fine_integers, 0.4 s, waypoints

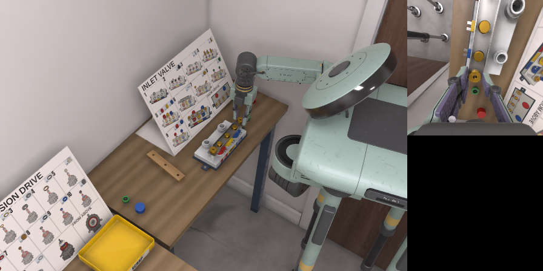R 471 -275 861, 0 0 -100, 100 -8 0, 27. Base. Camera 175 967 2178, 22 -63 -75, -94 -35 2
47097,-27535,86117,23118,21254,7,2696,0,0,0

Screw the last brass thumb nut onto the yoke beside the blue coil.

47096,-27540,86231,14593,27820,37,2995,-13,-18,-1
